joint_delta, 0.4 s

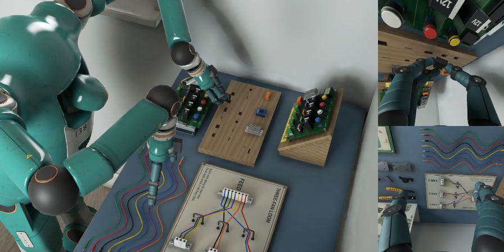R joints 93 66 -66 113 103 -95 -22, 401 -179 262, 0 0 -100, 0 100 0, 126, tips 0 -75 146, 12 74 147, -12 74 147. L joints 72 84 -93 124 34 -67 6, 446 400 67, 51 33 -79, -34 93 16, 13, tips 0 16 145, 12 -19 147, -12 -9 145. Torso joints 487. Base. Camera 654 -1151 1357, -14 72 -68, 97 24 5

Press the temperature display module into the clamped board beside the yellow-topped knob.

R500500500500500500499500 L555430477464573412340488t500494498i500511497m500500500 B500500500
